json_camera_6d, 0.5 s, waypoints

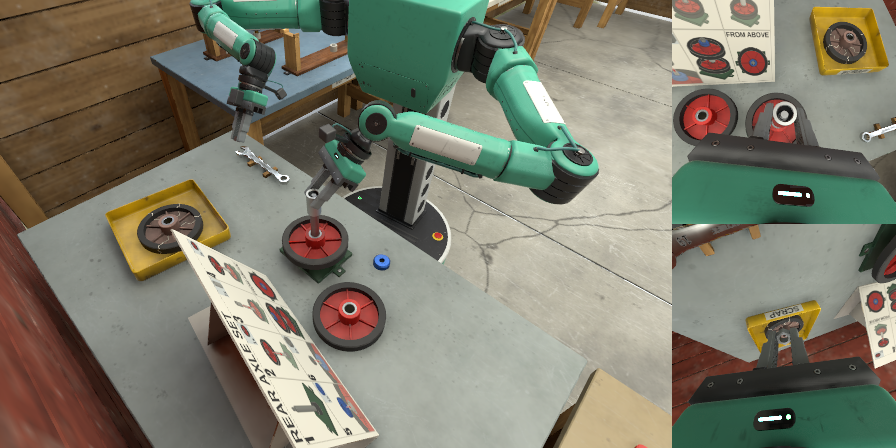R -261 -234 1034, -29 94 18, 71 34 -61, 18. L -47 -58 831, -61 69 40, -37 -69 63, 31. Base. Camera 764, 2 -68 -73
{"right": {"position": [-0.261, -0.234, 1.034], "rotation": [0.638, 0.047, 0.769, 0.714, 0.340, -0.613], "gripper": 0.018}, "left": {"position": [-0.047, -0.058, 0.831], "rotation": [-0.702, -0.240, -0.671, -0.365, -0.688, 0.627], "gripper": 0.031}, "base": [0.000, 0.000, 0.000]}

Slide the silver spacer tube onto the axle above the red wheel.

{"right": {"position": [-0.261, -0.234, 1.033], "rotation": [0.638, 0.047, 0.769, 0.713, 0.340, -0.613], "gripper": 0.000}, "left": {"position": [-0.048, -0.010, 0.883], "rotation": [-0.700, -0.241, -0.672, -0.365, -0.688, 0.627], "gripper": 0.021}, "base": [0.000, 0.000, 0.000]}
